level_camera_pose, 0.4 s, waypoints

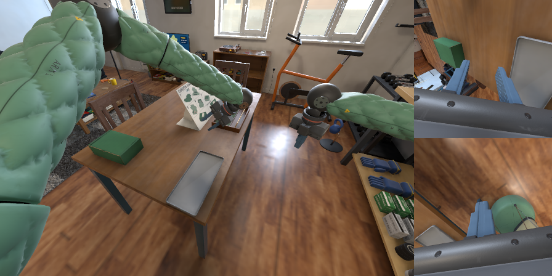R 373 430 457, 0 100 0, 65 0 -76, 0. L 0 434 612, -68 71 15, 55 64 -54, 45. Base. Head 0 40. Camera 642, 0 65 76, 100 1 0
R593607364500600500565500424000 L500608403432571515555564446045 B500500500 E500500

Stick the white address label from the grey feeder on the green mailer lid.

R593608364500600500565500424000 L500609403432571515555564446045 B500485504
